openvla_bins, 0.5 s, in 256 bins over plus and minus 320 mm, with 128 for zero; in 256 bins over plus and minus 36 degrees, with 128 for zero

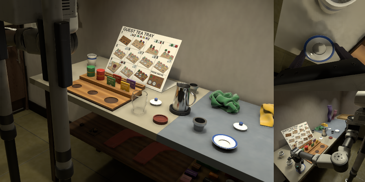R -448 -75 1495, -7 91 41, 99 0 17, 94. Base. Camera 611, 7 -90 -42

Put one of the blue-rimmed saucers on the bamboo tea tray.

137 123 120 128 128 128 194 128 128 128
